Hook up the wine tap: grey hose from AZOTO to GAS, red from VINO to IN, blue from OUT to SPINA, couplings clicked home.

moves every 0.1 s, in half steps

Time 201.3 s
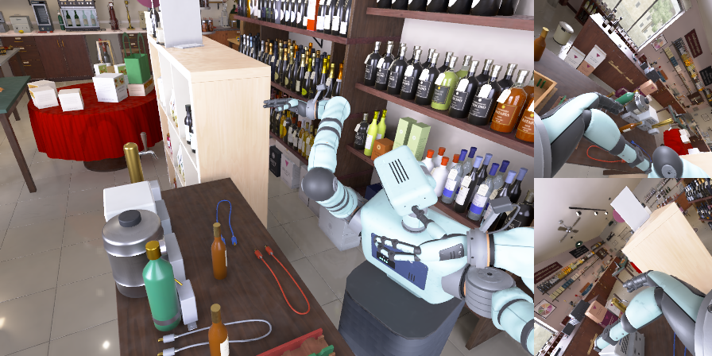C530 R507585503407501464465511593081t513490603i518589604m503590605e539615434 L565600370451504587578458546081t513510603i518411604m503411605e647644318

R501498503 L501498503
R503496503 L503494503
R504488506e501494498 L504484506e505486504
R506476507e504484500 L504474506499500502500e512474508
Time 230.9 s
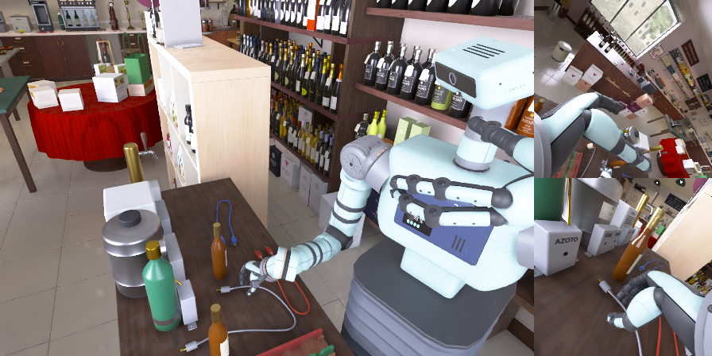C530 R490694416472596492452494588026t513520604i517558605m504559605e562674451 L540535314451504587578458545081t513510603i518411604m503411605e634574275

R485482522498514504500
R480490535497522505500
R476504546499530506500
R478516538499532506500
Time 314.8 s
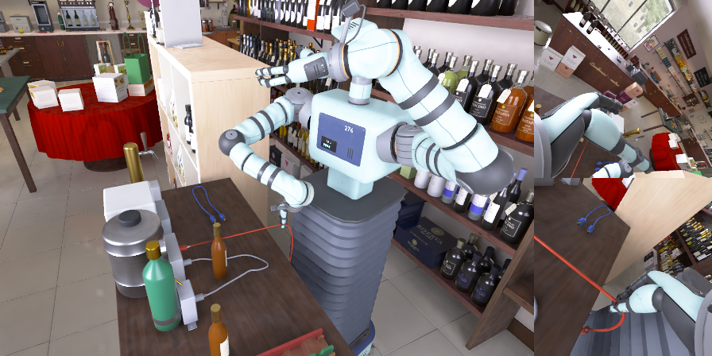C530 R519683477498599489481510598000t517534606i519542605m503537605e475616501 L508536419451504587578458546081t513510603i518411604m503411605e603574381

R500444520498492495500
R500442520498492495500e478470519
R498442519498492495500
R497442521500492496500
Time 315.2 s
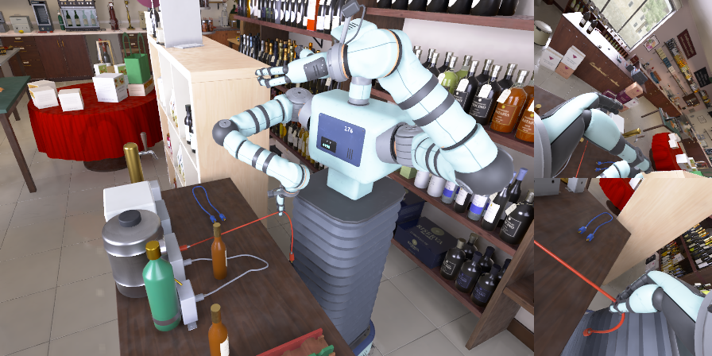C530 R517672481503599487476513596000t517534606i519542605m503538605e470609506 L508536419451504587578458546081t513510603i518411604m503411605e603574381

R495442520500492496500i499494498
R492444518500492496500
R490444517501492498500
R491442516501494498500
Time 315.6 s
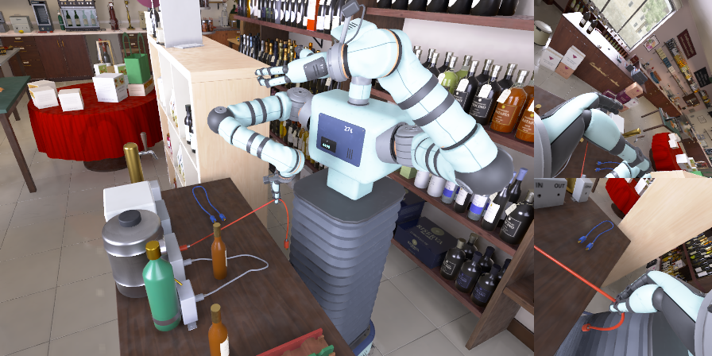C530 R512661484506599487472514595000t518535606i519542606m503538605e466599511 L508536419451504587578458546081t513510603i518411604m503411605e603574381

R489444515503492497500
R484444515503490497500
R482446511502492496500
R478450510502492496500
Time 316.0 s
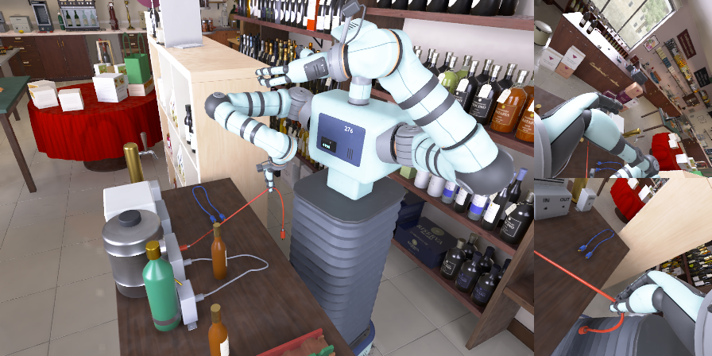C530 R508652485510599489467514593000t518535606i519543606m503538605e463589517 L508536419451504587578458546081t513510603i518411604m503411605e603574381

R472454507501490498500
R472456504501490498500
R472462503501490498500
R475470502501492498500
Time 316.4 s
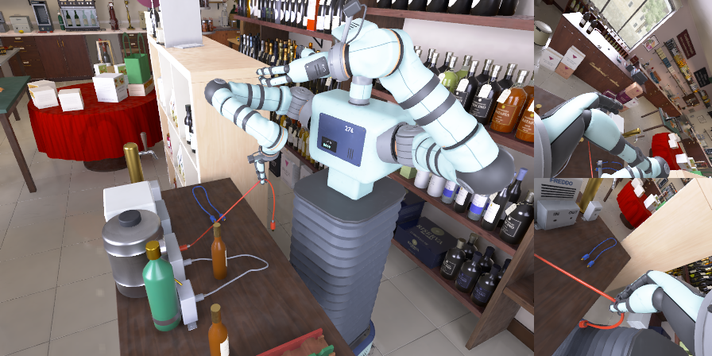C530 R500643486514599491460514591000t518535606i519542606m503538606e462580523 L509535419451504587578458546081t513510603i518411604m503411605e603574381

R487482500
R497490501502498501500
hold
hold
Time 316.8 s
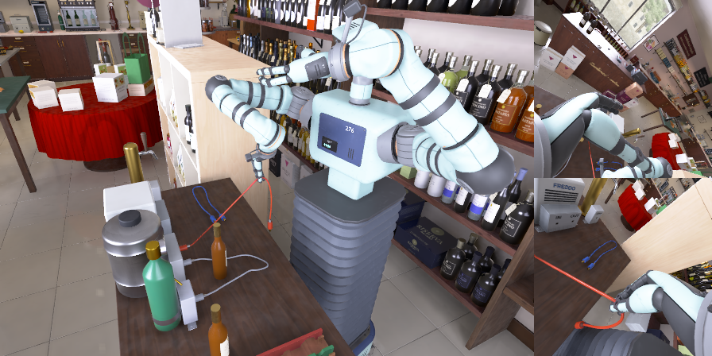C530 R498642486514599492459513590000t518535606i519542606m503538606e463577524 L509536419451504587578458546081t513510603i518411604m503411605e603574381

hold
hold
hold
hold
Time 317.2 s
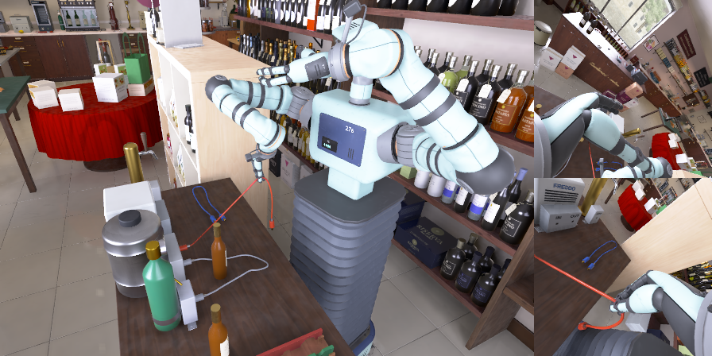C530 R498642486514599492459513590000t518535606i519542606m503538606e463577524 L509536419451504587578458546081t513510603i518411604m503411605e603574381

hold
hold
hold
hold
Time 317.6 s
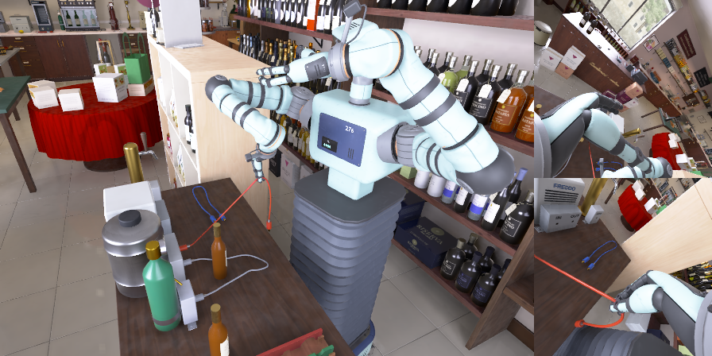C530 R498642486514599492459513590000t518535606i519542606m503538606e463577524 L509536419451504587578458546081t513510603i518411604m503411605e603574381

hold
hold
hold
hold
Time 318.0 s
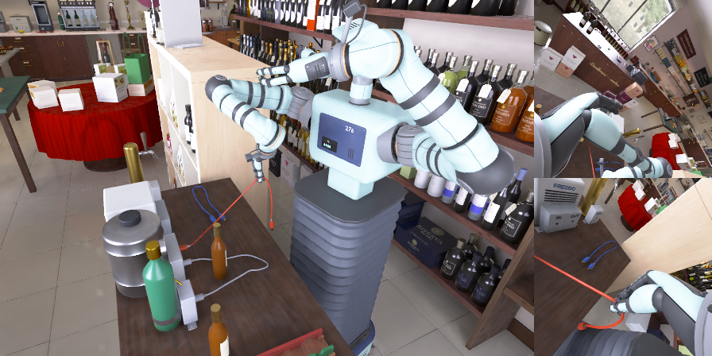C530 R498642486514599492459513590000t518535606i519542606m503538606e463577524 L509536419451504587578458546081t513510603i518411604m503411605e603574381

hold
hold
hold
hold
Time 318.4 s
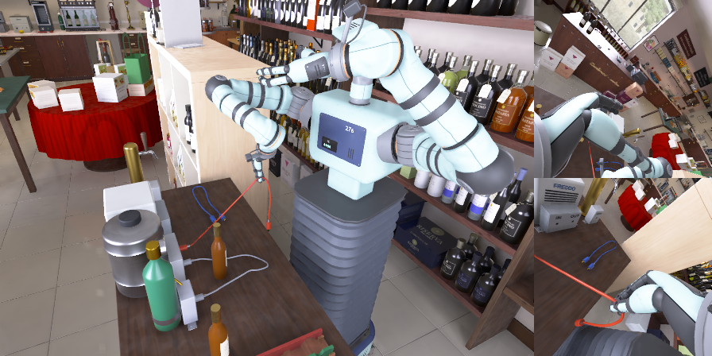C530 R498642486514599492459513590000t518535606i519542606m503538606e463577524 L509536419451504587578458546081t513510603i518411604m503411605e603574381

hold
hold
hold
hold
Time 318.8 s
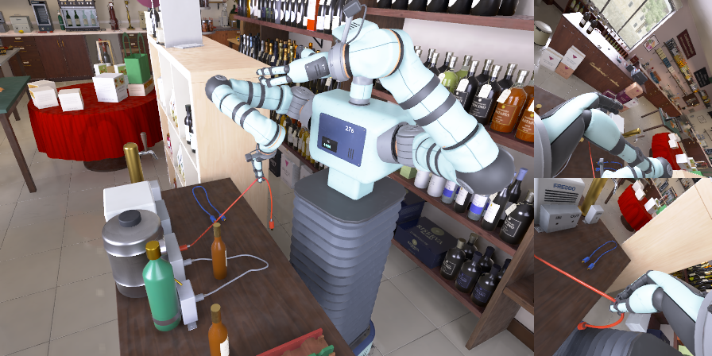C530 R498642486514599492459513590000t518535606i519542606m503538606e463577524 L509536419451504587578458546081t513510603i518411604m503411605e603574381

hold
hold
hold
hold
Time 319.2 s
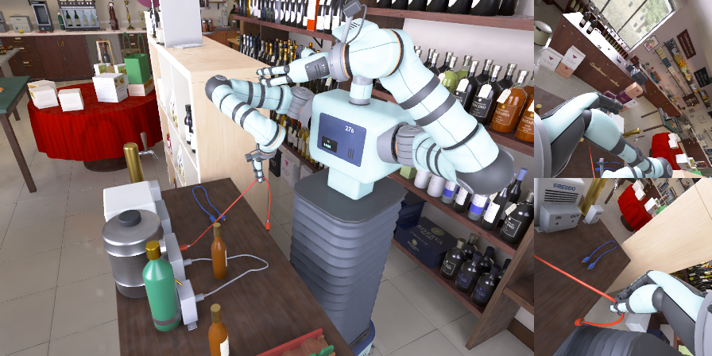C530 R498642486514599492459513590000t518535606i519542606m503538606e463577524 L509536419451504587578458546081t513510603i518411604m503411605e603574381

hold
hold
hold
hold
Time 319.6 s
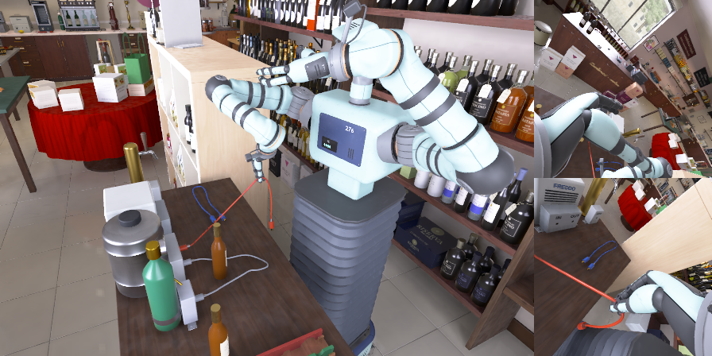C530 R498642486514599492459513590000t518535606i519542606m503538606e463577524 L509536419451504587578458546081t513510603i518411604m503411605e603574381

hold
hold
hold
hold
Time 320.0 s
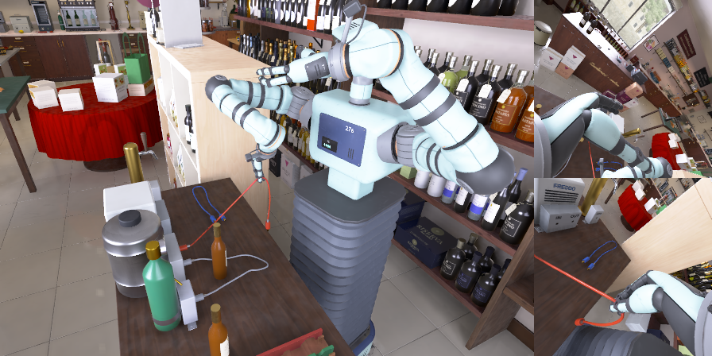C530 R498642486514599492459513590000t518535606i519542606m503538606e463577524 L509536419451504587578458546081t513510603i518411604m503411605e603574381

hold
hold
hold
R486494502500498500500t496508497i498493497m501498499
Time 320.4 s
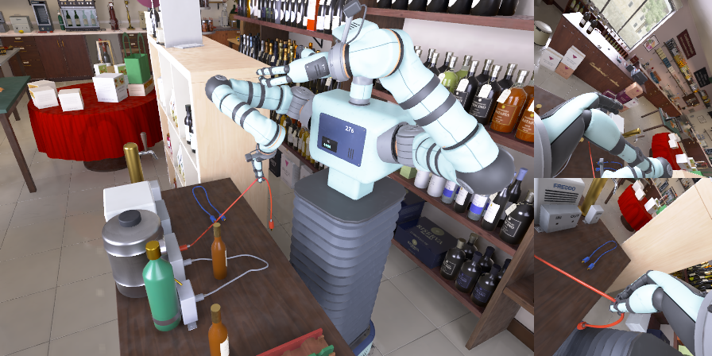C530 R498642486514599492459513590000t518535606i519542606m503538606e463577524 L509536419451504587578458546081t513510603i518411604m503411605e603574381

R465492499500494500500t496510497i498492497
R452492500498492499500
R444492498498492499500t496508497i499493497
R433494498500490500500
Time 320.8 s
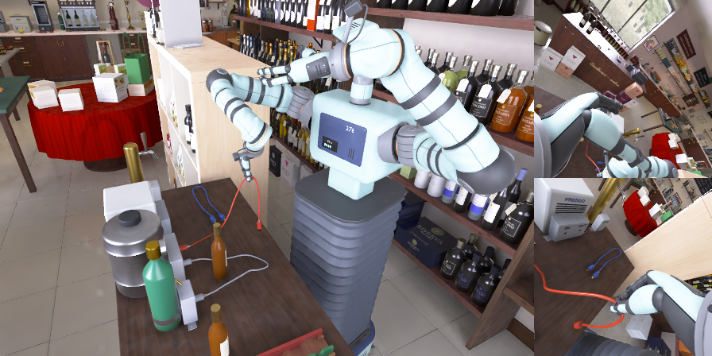C530 R486641485515599493453514587000t516534606i518541605m504537605e462573530 L509535419451504587578458546081t513510603i518411604m503411605e603574381

R424496498500488500500e498492523
R420498496500486500500e497494525
R419500498500486500500e500490520
R419500498498486499500t497511497
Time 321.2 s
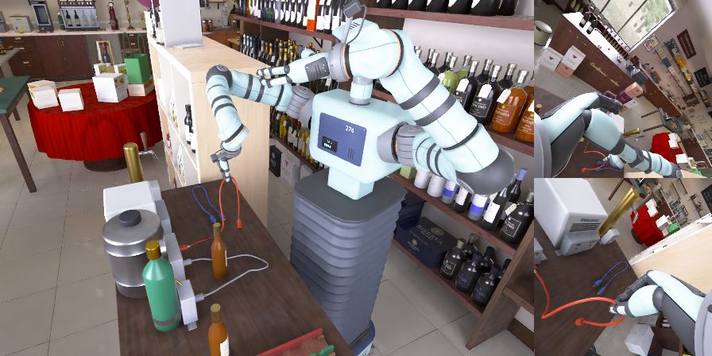C530 R468641484517598495445514582000t516533606i517541605m504537605e462571535 L509536419451504587578458546081t513510603i518411604m503411605e603574380

R418496495498486499500i500494498
R420498496500486500500
R419500498500486500500
R422502497500486500500
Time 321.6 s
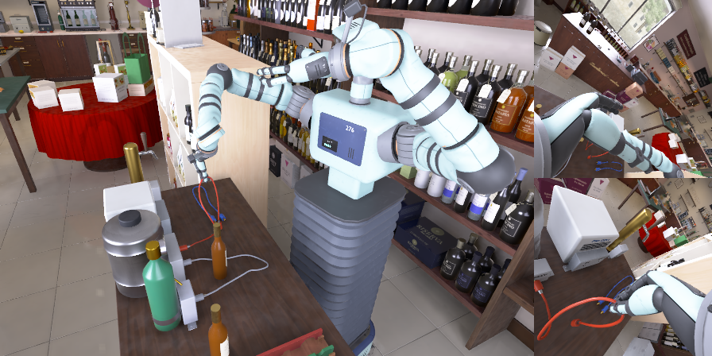C530 R450642483520598497437515576000t516534606i519541605m504537605e462570537 L509536419451504587578458546081t513510603i518411604m503411605e603574380

R427506495498486499500
R435510497498488499500
R444514496498490499500
R453518496500492500500
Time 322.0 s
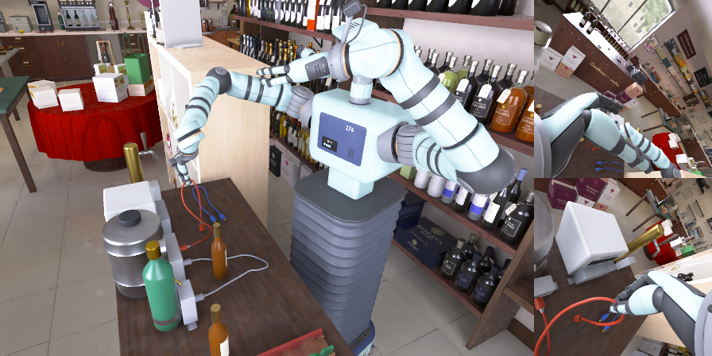C530 R436645482522598498431517570000t516534606i519541605m504537605e461573535 L509536419451504587578458546081t513510603i518411604m503411605e603574380

R461520498500492500500
R474524499498492499500
R487530500499492497500
R497530501499494497500t497509497
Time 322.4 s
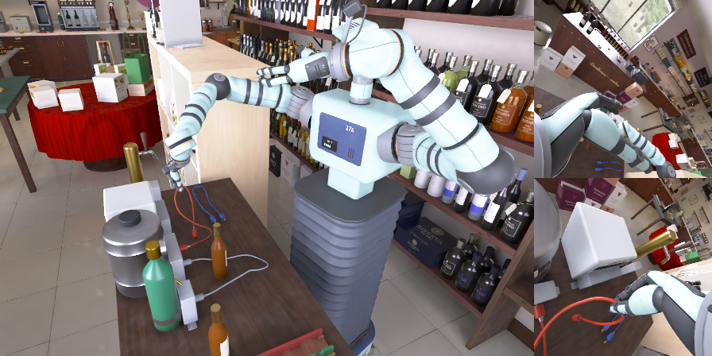C530 R430651482524597500427518566000t516534606i519541605m504537605e461577533 L509536419451504587578458546081t513510603i518411604m503411605e603574380

R505528503498494499500
R517526506500492500500
R531526510501490498500
R544522514500488496500
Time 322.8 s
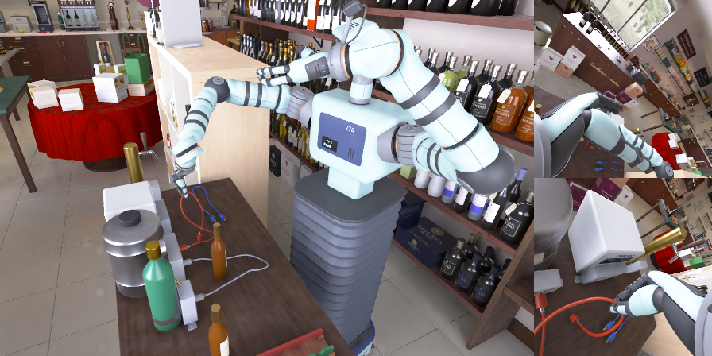C530 R435658483525597501423519561000t516534606i519541605m504536605e460581534 L509536419451504587578458546081t513510603i518411604m503411605e603574380

R554516516500488496500
R558514518500488496500
R556514517501488494500
R557516515503488495500
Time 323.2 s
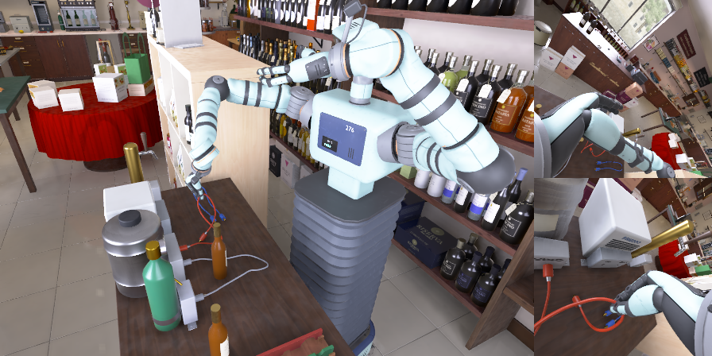C530 R446661486528596504419522554000t516534606i519541605m504536605e459581539 L509535419451504587578458546081t513510603i518411604m503411605e603574380

R556518517502488496500
R556520517503486495500
R555522514503486495500e497520503
R556526513501486494500e497522503
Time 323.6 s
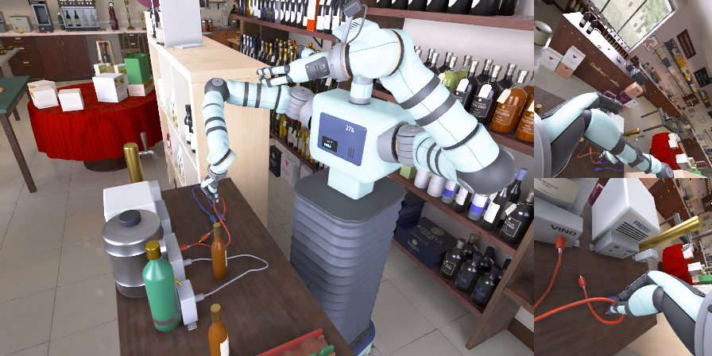C530 R460667489530595509414524545000t516534606i519541605m504536605e459583540 L509535419451504587578458546081t513510603i518411604m503411605e603574380

R553530514501486494500
R551532513503484495500
R552534511503484493500
R550538510503484493500
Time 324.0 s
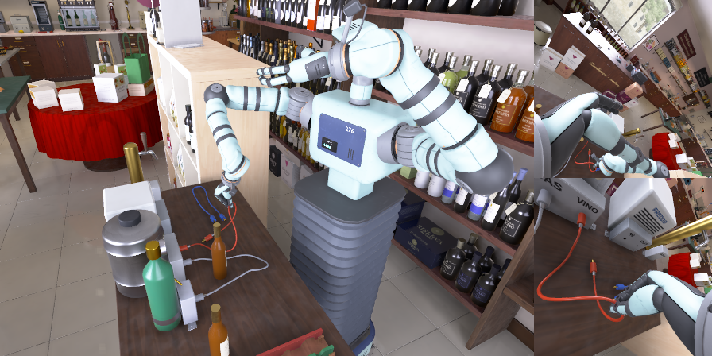C530 R470674492533593514410527535000t516534606i519541605m504537605e458588538 L509535419451504587578458546081t513510603i518411604m503411605e603574381

R549538509503484495500
R547540508503484495500
R542542509504486495500
R537542506503486495500
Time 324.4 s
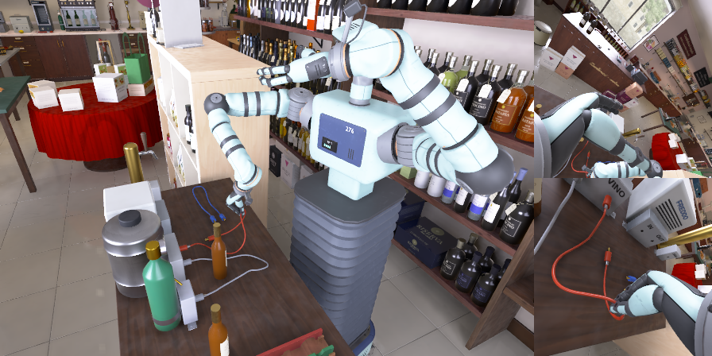C530 R482685494535591521408530524000t516534606i519541605m504537605e459594533 L509535419451504587578458546081t513510603i518411604m503411605e603574381

R532544506503486495500
R526544505504486495500
R525544503502488496500
R522544501502488496500
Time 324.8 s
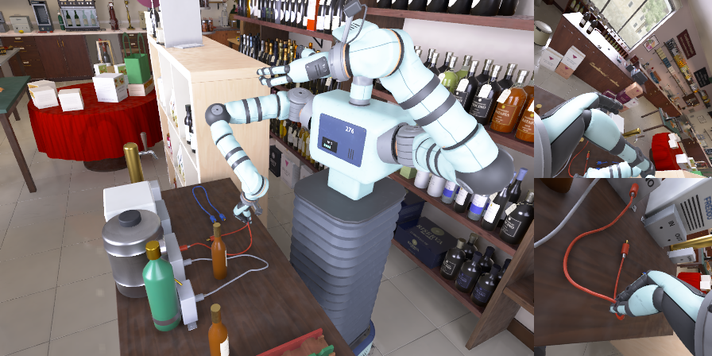C530 R487696494536589527407533515000t516534606i519541605m504537605e460602528 L509536419451504587578458546081t513510603i518411604m503411605e603574381

R517542501503490497500
R514538502502490496500
R513532501501490498500
R507518503
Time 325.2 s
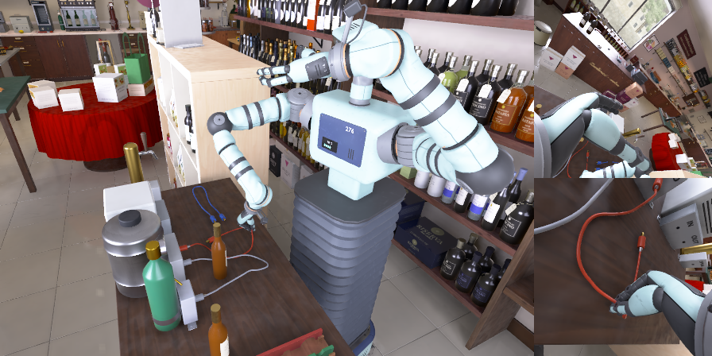C530 R490703494535588531406534509000t516534606i519541605m504537605e462609524 L509535419451504587578458546081t513510603i518411604m503411605e603574381

hold
hold
hold
Rt497507498i499496499m500502500
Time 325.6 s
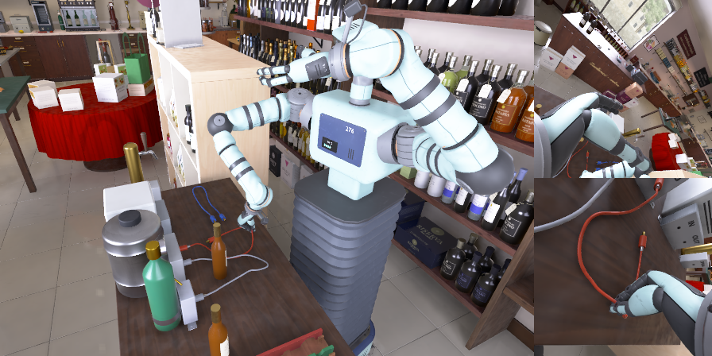C530 R490704494535588531406534509000t516534606i519541605m504537605e462610524 L509535419451504587578458546081t513510603i518411604m503411605e603574381

R502496501t496499499i499505501m499510501
Rt496490499i499514501m499515501
Rt496487499i500517501m500516501
Rt498488499i500516500m500511500
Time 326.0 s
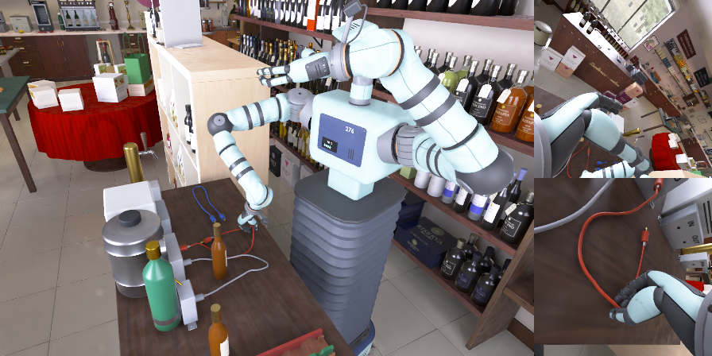C530 R490704494535588531406534509016t513524605i518553606m503552606e462610524 L509536419451504587578458546081t513510603i518411604m503411605e603574381

Rt500493499i500508499m500508499
hold
Rm500503500
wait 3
R499496502
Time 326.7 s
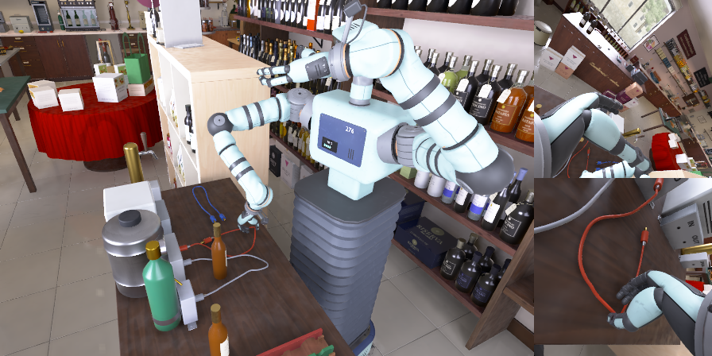C530 R490704494535588531406534509026t513520604i518559605m503558605e462610524 L509536419451504587578458546081t513510603i518411604m503411605e603574381

hold
R500496500
R498492499
R495482496e499494506
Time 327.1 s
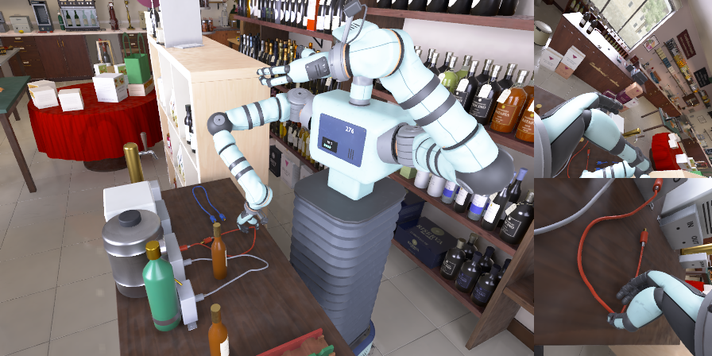C530 R490703494535588531406534509026t513520604i518559605m503558605e462609524 L509536419451504587578458546081t513510603i518411604m503411605e603574381

R491470496497504501500
R486458498496510505500
R484454497492516507500
R478454499488524512500
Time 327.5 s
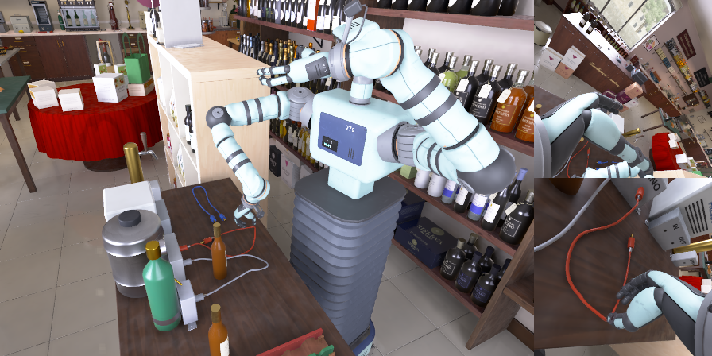C530 R487695492534590525406531514026t513520604i518559605m503558605e460604527 L509536419451504587578458546081t513510603i518411604m503411605e603574380

R476460500487528514500
R478468501486528516500
R478474501486528516500
R476480500488528516500
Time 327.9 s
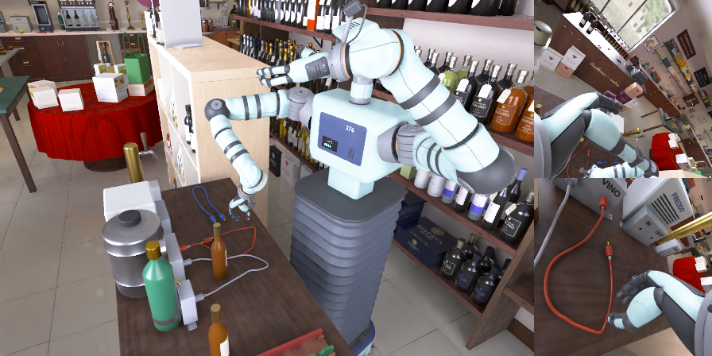C530 R482689492528595510408524530026t513520604i518559605m503558605e459599533 L509536419451504587578458546081t513510603i518411604m503411605e603574380

R476484500487528518500
R477488498488528521500
R478494499491528520500
R478498499491528520500e502500486
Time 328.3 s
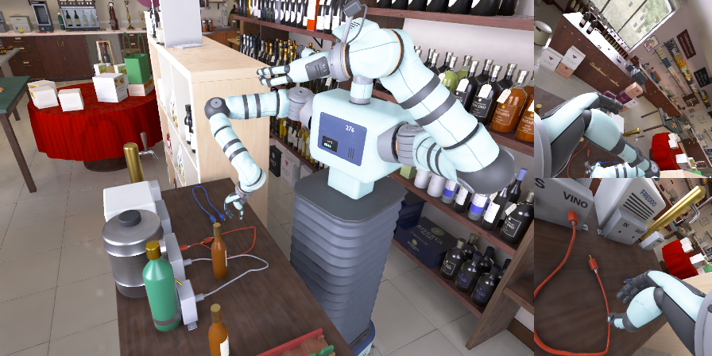C530 R475686491513599495414514550026t513520604i518559605m503558605e459599533 L509535419451504587578458546081t513510603i518411604m503411605e603574380

R477504498490528522500e503492475
R477508498492526523500e506496468
R478512496494526523500e508502464
R477516498494526523500e511508461
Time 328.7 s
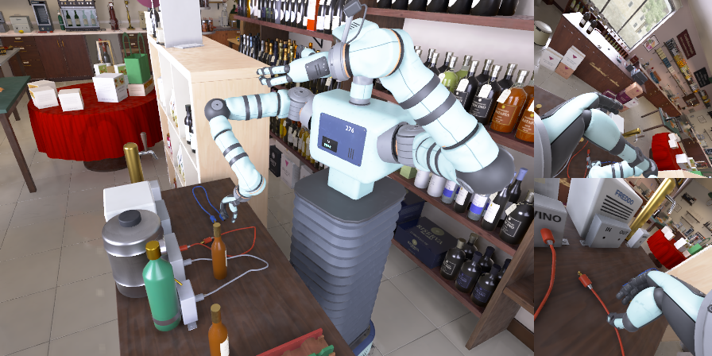C530 R469688489494599488425504566026t513520604i518559605m503558605e460598527 L509535419451504587578458546081t513510603i518411604m503411605e603574381

R478522499494526522500e513512458
R477528498496526522500e516520455
R478532496496524522500e517528459
R482530496498518519500
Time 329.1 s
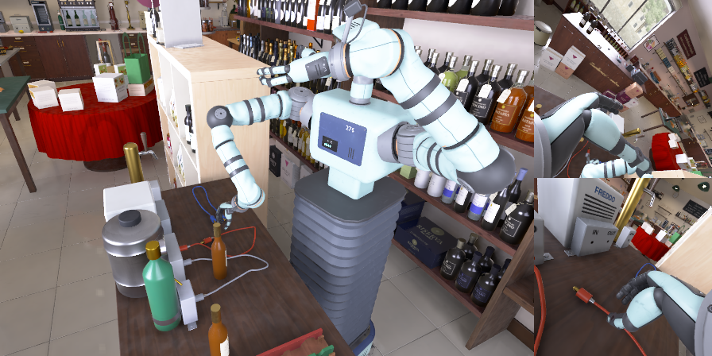C530 R463695488475596488440495580026t513520604i518559605m503558605e463602518 L509535419451504587578458546081t513510603i518411604m503411605e603574381

R489524499500512513500
R497508503499506506500
R501500503
hold
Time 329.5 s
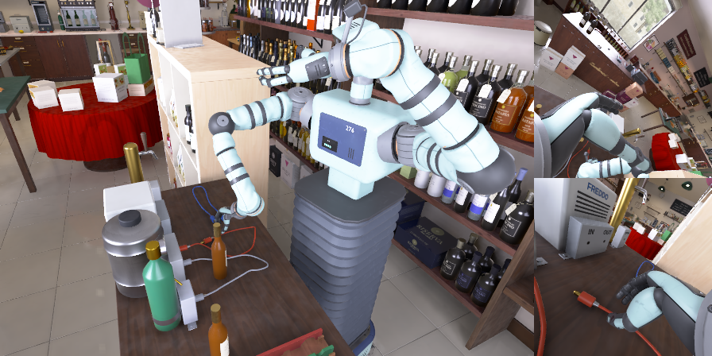C530 R461698488468594489445491583026t513520604i518559605m503558605e465606515 L509536419451504587578458546081t513510603i518411604m503411605e603574381

hold
R483504494
R467514485500502500500
R465522484
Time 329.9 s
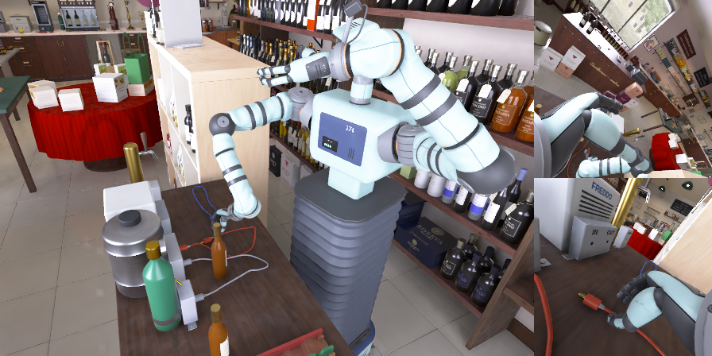C530 R457700486468594489446491584026t513520604i518559605m503558605e465607515 L509535419451504587578458546081t513510603i518411604m503411605e603574380

R467524485498502499500
R475524488
R484520492t500502500i500497500m500497500
R493512497t500505500i500495500m500495500
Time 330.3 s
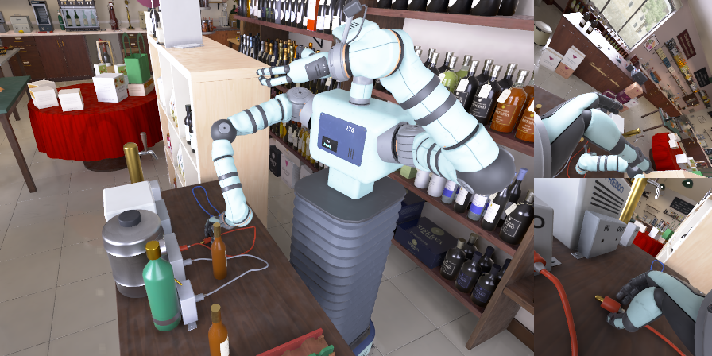C530 R451706483469594489447492584026t513520604i518558605m503558605e466612514 L509536419451504587578458546081t513510603i518411604m503411605e603574380

Ri500495500m500495500
R502500501t500504500i500495500m500495500
Rt500503500i500495500m500495500
Rt500503500i500494500m500495500
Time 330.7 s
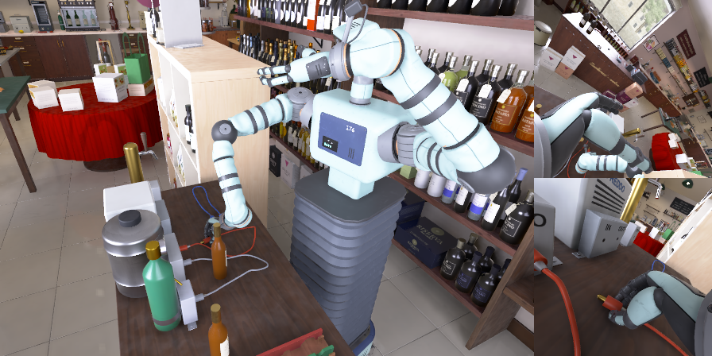C530 R451706483469594489447492584016t513525604i518552606m503554605e467613514 L509535419451504587578458546081t513510603i518411604m503411605e603574381

Rt500499500i500499500m500495500
R502502501m500495500
Rm500495500
Rm500495500
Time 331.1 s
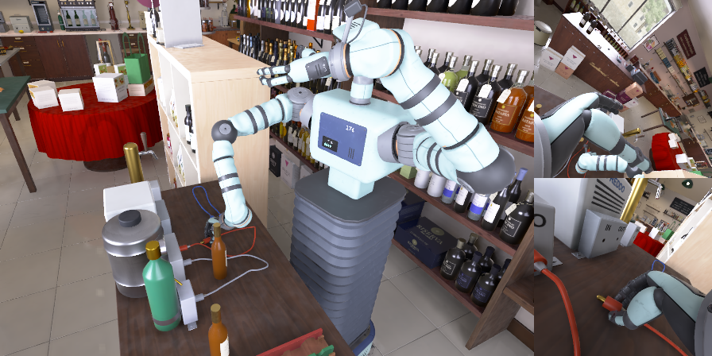C530 R451706483469594489447492584016t513523605i518552606m504551606e467613514 L509535419451504587578458546081t513510603i518411604m503411605e603574380

Rm500494500
R502500501t500501500i500498500m500498500
R499488502t500507499i499495499m500498499
R492474507499504497500t501513497i499491497m500497498
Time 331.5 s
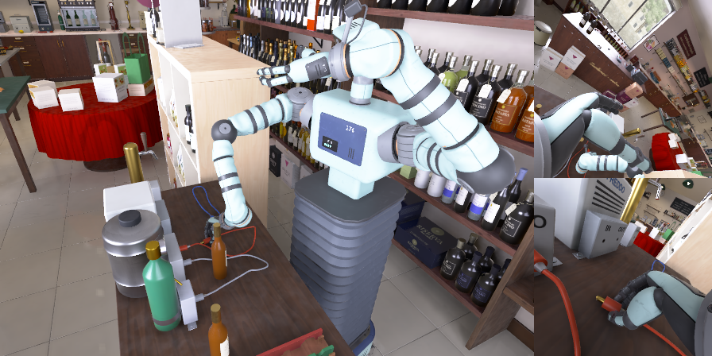C530 R451705483469594489446492584014t513523605i518550606m504549606e466612514 L509536419451504587578458546081t513510603i518411604m503411605e603574380

R471468520495510491500i499493497
R446468530491514487500i500492497m500495498
R428472537487518485500
R421476538484520488500
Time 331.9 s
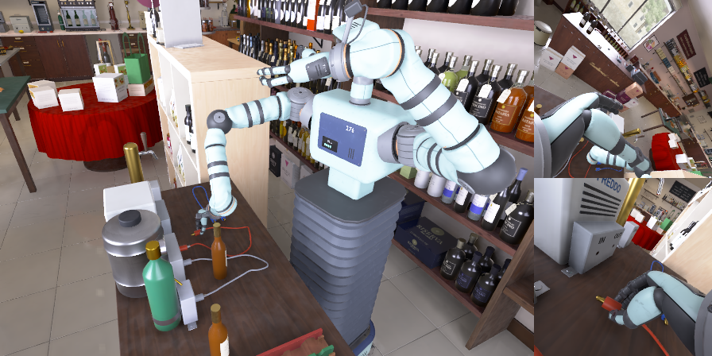C530 R440699488476596487455501589012t513525605i518550605m503548605e461606525 L509535419451503587578458546081t513510603i518411604m503411605e603574380

R427480539483516494500t500512497
R439484538483512499500t501514496i499491497
R454488532487508500500t501512497i499492498
R470492522490504502500m500497499
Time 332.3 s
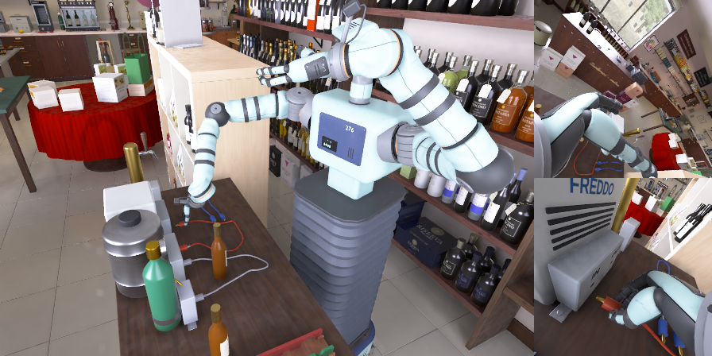C530 R426696496477595477465514593011t513525605i518550605m503548605e458604537 L508535420451504587578458546081t513510603i518411604m503411605e603574380

R488496512
R497496505
R501496503499500502500
hold
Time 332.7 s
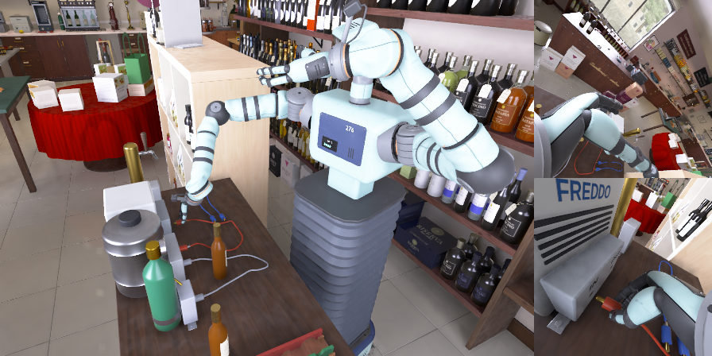C530 R424696498476594475465515592011t513525605i518550606m503548606e458604540 L509535419451504587578458546081t513510603i518411604m503411605e603574380

hold
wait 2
R503496499
hold
hold
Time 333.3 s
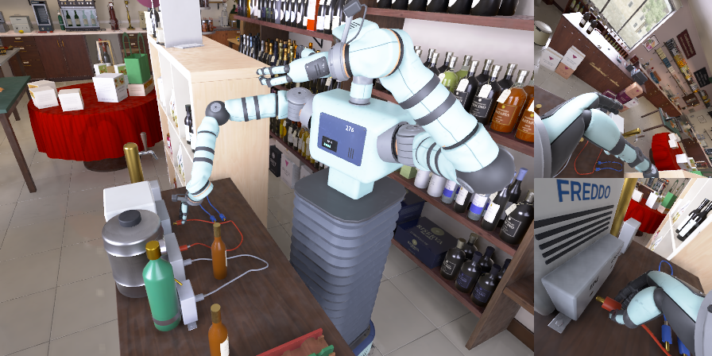C530 R424696497476594475465516592011t513525605i518550606m503548606e458604539 L509535419451504587578458546081t513510603i518411604m503411605e603574381

hold
R497496501
R494496499
R492496498
R494498499
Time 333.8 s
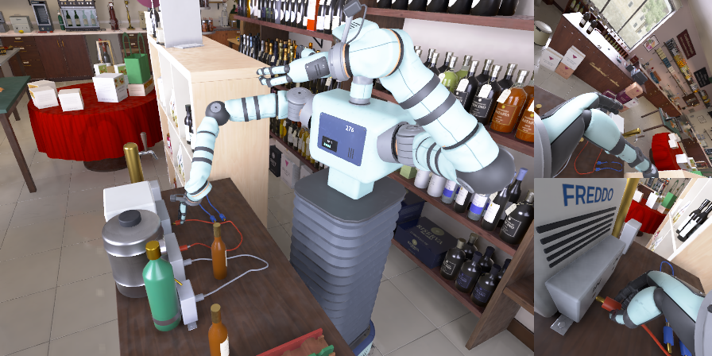C530 R423696497476594475465515592011t513525605i518550606m503548606e458604539 L509535419451504587578458546081t513510603i518411604m503411605e603574381

R496498498
R495496497
R494496493499504502500
R495498491498508504500
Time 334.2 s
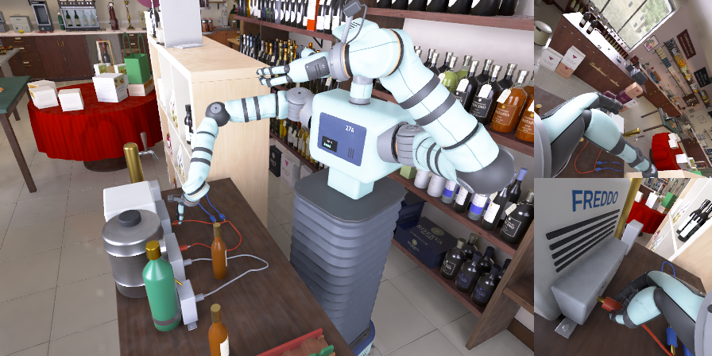C530 R421696496475594475466516593011t513525605i518550606m503548606e459604538 L509535419451504587578458546081t513510603i518411604m503411605e603574380

hold
R499496497t500512496i499490496m501496498
Rt501514496i499489496m501495498
Rt501515495i499488495
